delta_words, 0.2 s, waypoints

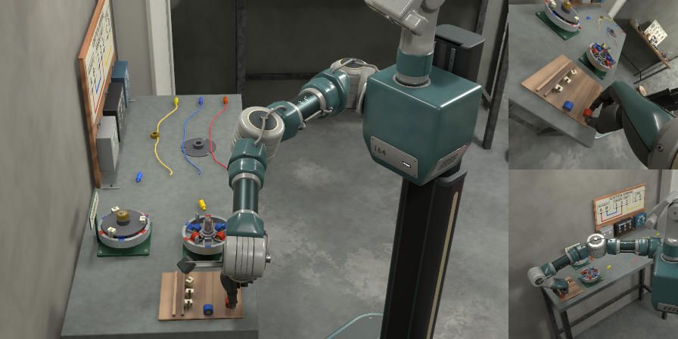R -37 1022 1074, 0 100 0, -11 0 99, 2, tips 15 35 125, 16 59 125, 6 44 69, -10 40 60, -21 40 54. Base. Camera 1063, 0 55 83, 100 -1 0

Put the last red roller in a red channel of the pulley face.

R left 8 up 30 away 31 tipnear 1 cw 8 close 2t502515495i502486495m500500497r500500498l500500499 B500500500
